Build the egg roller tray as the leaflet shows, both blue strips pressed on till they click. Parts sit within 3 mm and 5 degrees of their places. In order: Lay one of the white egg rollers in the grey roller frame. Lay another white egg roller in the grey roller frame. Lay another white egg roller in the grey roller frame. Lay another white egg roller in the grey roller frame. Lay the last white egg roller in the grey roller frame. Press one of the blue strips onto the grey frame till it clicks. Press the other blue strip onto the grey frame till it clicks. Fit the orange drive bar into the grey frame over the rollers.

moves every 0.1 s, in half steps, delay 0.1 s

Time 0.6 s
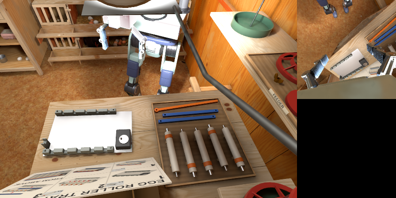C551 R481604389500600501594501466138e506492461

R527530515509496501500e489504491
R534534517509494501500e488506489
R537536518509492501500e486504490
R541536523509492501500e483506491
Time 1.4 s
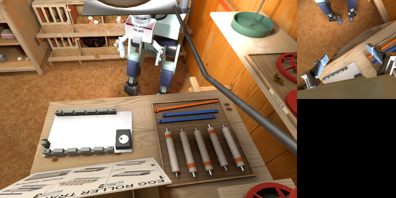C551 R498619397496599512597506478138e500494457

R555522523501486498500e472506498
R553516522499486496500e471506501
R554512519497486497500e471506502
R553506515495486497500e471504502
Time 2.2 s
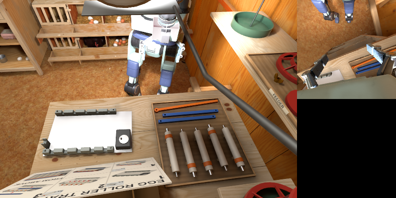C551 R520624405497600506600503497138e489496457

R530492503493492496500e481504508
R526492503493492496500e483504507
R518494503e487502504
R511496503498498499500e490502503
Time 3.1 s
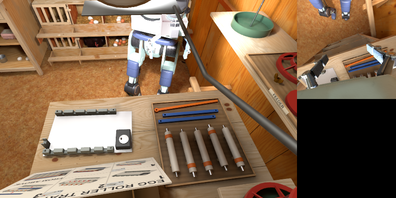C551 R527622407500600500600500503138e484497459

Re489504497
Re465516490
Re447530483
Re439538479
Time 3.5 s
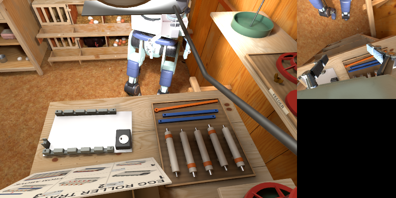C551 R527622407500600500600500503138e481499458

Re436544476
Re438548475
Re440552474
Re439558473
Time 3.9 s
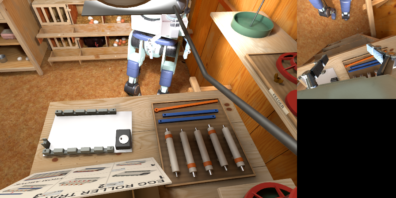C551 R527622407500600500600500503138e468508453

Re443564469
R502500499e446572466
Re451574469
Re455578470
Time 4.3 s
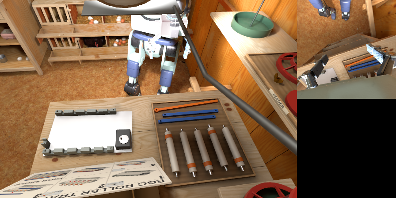C551 R527622407500600500600500503138e455522447

R500500500e451598463
Re441634449
R497502497499500498500e459618460
R502500499e479594467
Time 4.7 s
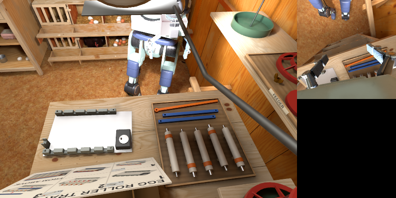C551 R527622406500600500600500503138e447540440

Re488588468
Re496554480
hold
hold
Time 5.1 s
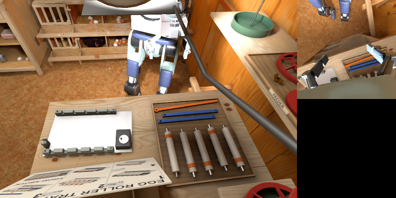C551 R527622406500600500600500504138e444557434

hold
hold
B505501502
B518504507
B533507514
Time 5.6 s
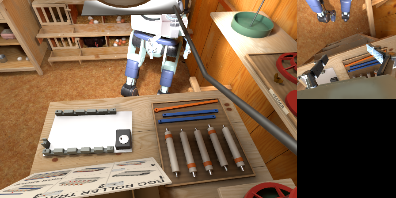C551 R528622406500600500600500504138e444557433

B543510518
B545511519
B539509517
B526506511
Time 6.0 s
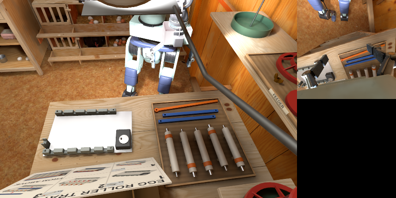C551 R530622390500600500600500509138e445557413

hold
hold
hold
hold
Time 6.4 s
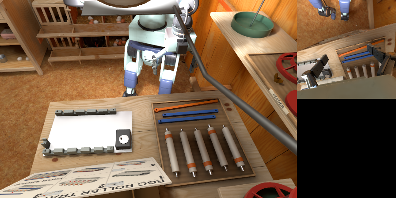C551 R531622383500600500599500511138e446557405

hold
hold
R502504487500500500460
R505508469500500500460
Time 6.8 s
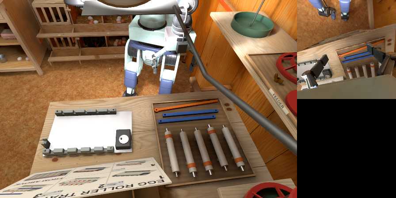C551 R531622384500600500599500511138e446557405

R509516441500500500460e521514475
R513524414500500500460e531522463
R518532396500498500460e539524457
R521532385498498501460e547520454
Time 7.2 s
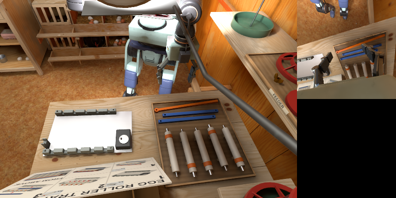C551 R533625371500600501599500510104e450559400

R520532381498500501460e551520455
R521534377498500501471e555522456
R521536377e562526456
R521534378e565526459
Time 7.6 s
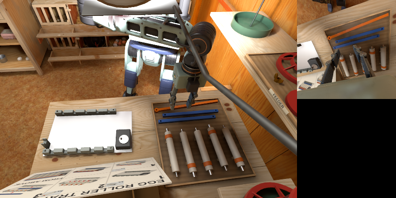C551 R537632346500600502599500511046e462564390

R519532385e570522462
R519532392e573526465
R515532414496498499500
R510532438
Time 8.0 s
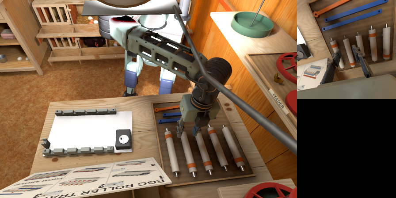C551 R542640321500600502599500511046e478570381

R505528469
R501524489
R499514498
hold
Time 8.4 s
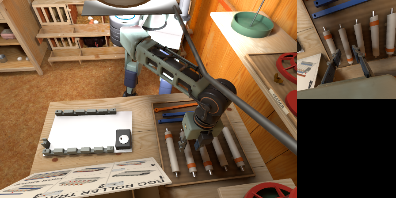C551 R543646313500600501599500512046e485573378

hold
hold
hold
R504506501
R506514500
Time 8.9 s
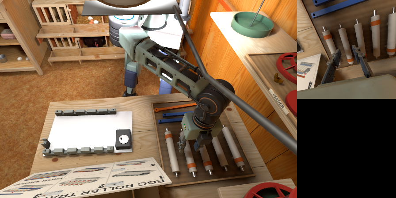C551 R543646313500600500599500512046e484574379

R504528501
R500534500
R500528500e501520498
R500516500
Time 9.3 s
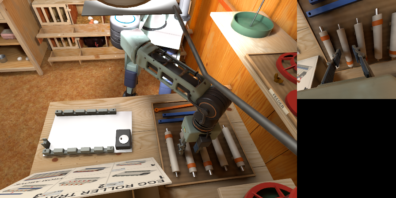C551 R544652313500600500599500512046e485576378

R500508500
hold
hold
R500500500500500500475
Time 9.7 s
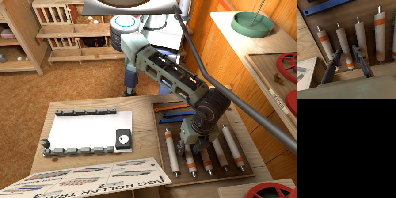C551 R544654313500600500599500512046e485578378

hold
hold
hold
hold
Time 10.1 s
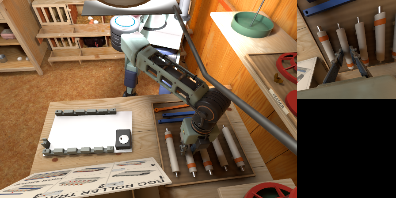C551 R544654313500600500599500512025e485578378

hold
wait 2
R500486500
R500470500
R493452504
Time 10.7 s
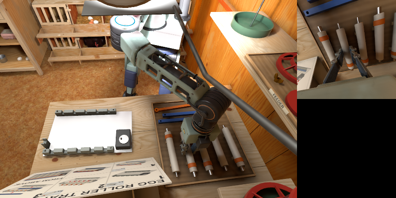C551 R544652313500600500599500512025e485577378

R483442512e478470509
R458446527e453476517
R435466541e426482531
R413484552e408488543
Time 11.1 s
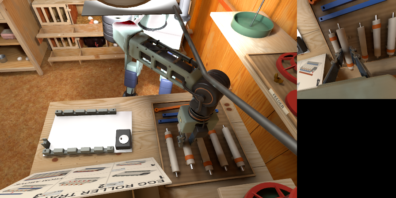C551 R538641317500600499599500512025e479571380

R399496558502502499500e401496553
R392500556e400498564
R386500550502502499500e411498565
R384500538502504501500e424496565
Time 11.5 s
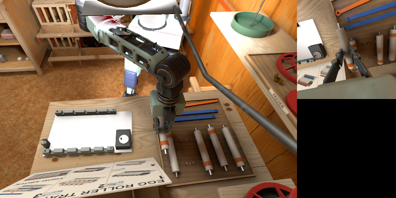C551 R516640329501600499599500511025e458570392

R379502529502504501500e432502565
R380500518502504501500e445502559
R378500512e451498559
R383502509500502500500e460502552
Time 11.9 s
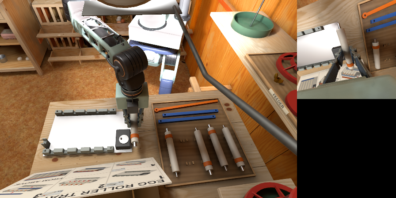C551 R489640334500600500600500508025e442570406

R389504507500504500500e466504546
R409512505e475510535
R437524505
R467528502
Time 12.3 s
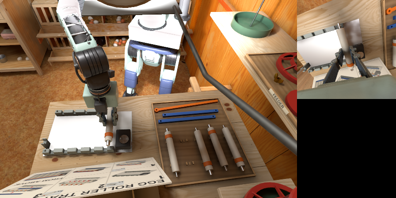C551 R468642336501600500600499507025e434571416

R487522500499500502500
R500514500
hold
hold
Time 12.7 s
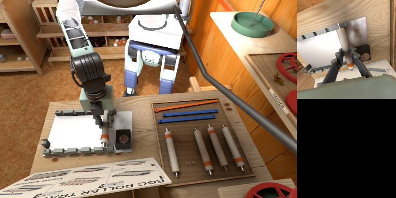C551 R465646336500600500600500507025e433573418

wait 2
R500510500
R499520502
R499528502
R500528500
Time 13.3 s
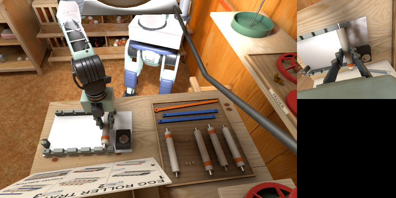C551 R465649336500600500600500507025e433574418

R500526500e499522498
R500520500
R500510500
hold
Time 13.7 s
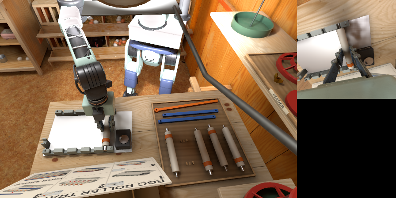C551 R465654336500600500600500507025e433577418

R500500500
hold
R500500500500500500511
hold
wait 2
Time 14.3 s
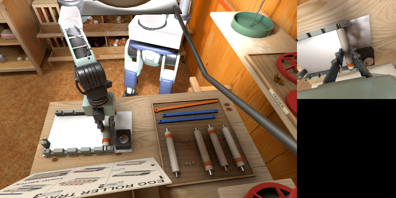C551 R465654336500600500600500506025e433577418

hold
hold
R500498500
R500486500
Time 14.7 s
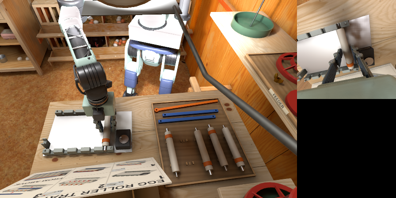C551 R465654336500600500600500506036e433577418

R500472500
R504452499
R513440496500500500510e506472492
R538448486e516482476
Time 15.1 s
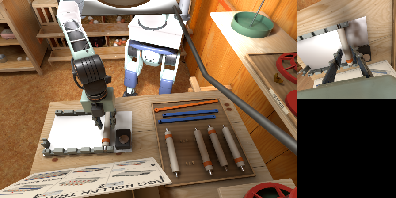C551 R466646336500600500600500506036e433574418

R566468476500498500500
R594484465
R609496460500496500500e554496431
R615500459e562506429
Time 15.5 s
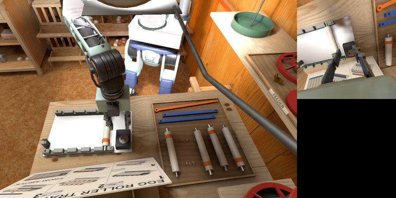C551 R482640330500600500600500508046e439569410

R616500456500498500500e569502431
R618500455500496500500e576502433
R615500459e581504436
R608502463e578502447
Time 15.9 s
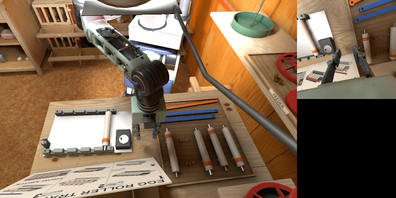C551 R508640321500600500599500510046e455570394

R596504464498498499500e574504454
R577510472498496499500e559508467
R551514482e540508479
R526520490e520514490
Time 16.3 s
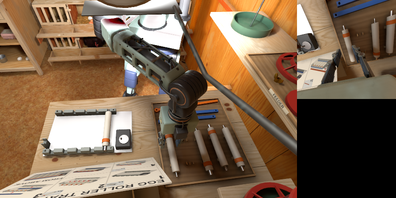C551 R527642314500600500599500512046e471571384

R507522496
hold
R498504501
hold
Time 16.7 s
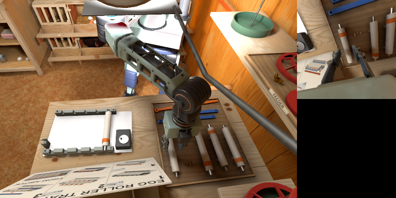C551 R529645313500600500599500512046e474573382

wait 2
R498510501
R499520502
R501532502
R502540499
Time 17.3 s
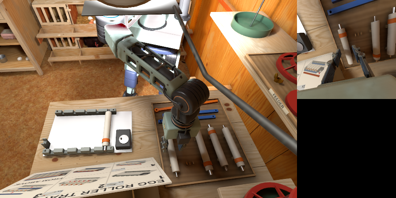C551 R528648313500600500599500512046e474574382

R500534500
R500522500
hold
hold
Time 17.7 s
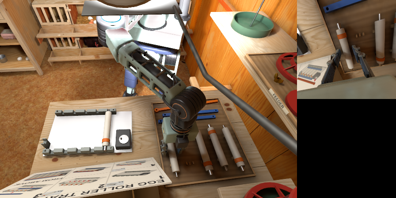C551 R529654313500600499599500512046e474577382

hold
R498500501500500500474
hold
hold
hold
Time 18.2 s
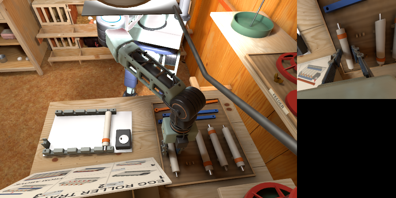C551 R528654313500600499599500512035e474577382

hold
hold
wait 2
R500486500e501502498
R500468500
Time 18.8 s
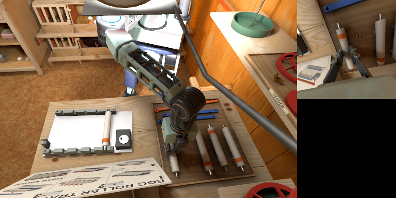C551 R528654313500600499599500512024e474577382

R494452502500494500500
R485442505500484500500
R467450508500468500500
R452464513502452499500e464488519
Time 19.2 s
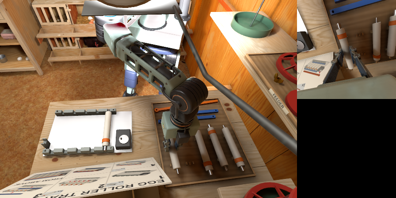C551 R527645314500600499598500518024e472573383

R445484517502442499500e460500521
R445496517501438502500e458502526
R444498515501436502500e461500524
R446500514500436500500e463500524
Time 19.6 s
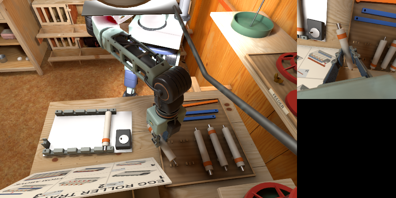C551 R516640317500600499583500556024e463571388

R446500516500436500500e462502526
R446500516501436502500e466506525
R448500516501436502500
R450500515500434500500
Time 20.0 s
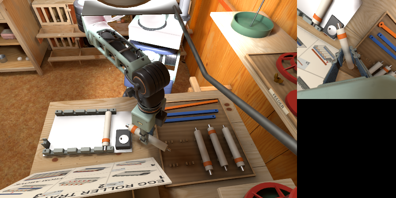C551 R504640320500600499548500588024e455572394

R450498515500434500500e470500526
R450500513500436500500e472504525
R450500513501436502500e474506525
R450500515501434502500e476504524
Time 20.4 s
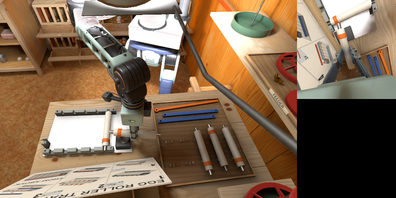C551 R493640323500600499500501600024e448572400

R450500515500436500500e475502527
R450500513500436500500e477500526
R448498514500434500500e475504528
R448500516501434502500e477502528
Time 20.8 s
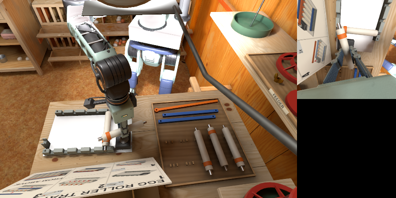C551 R482640327500600500453500588024e442572406

R448500516501434502500e479498527
R448502516500436500500e479506527
R446498516500436500500e478502532
R445500517500436500500e480502529
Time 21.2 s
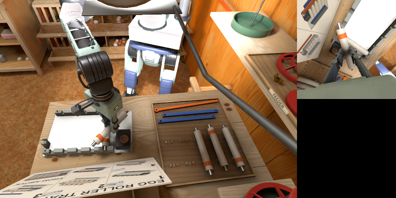C551 R470640330500600500417500555024e437573412

R445502517501436502500e480504531
R444506515501440502500e484504524
R454516514500452500500e485510526
R464520511500464500500e490510516
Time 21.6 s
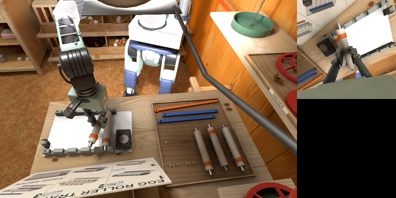C551 R458641333500600500401500512024e433574418

R479524506501478502500
R494522500
R500514500
hold
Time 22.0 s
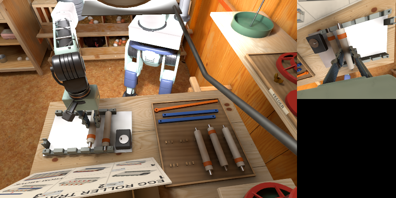C551 R453646335500600500400500494024e432576420

hold
R500500500
hold
hold
R500510500
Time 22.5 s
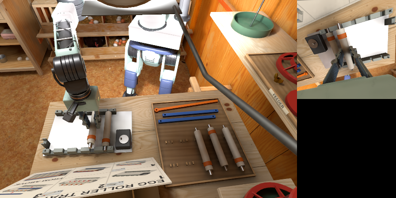C551 R453646335500600500400500494024e432577420

R499520498
R499526498
R500528500
R500526500e499522504
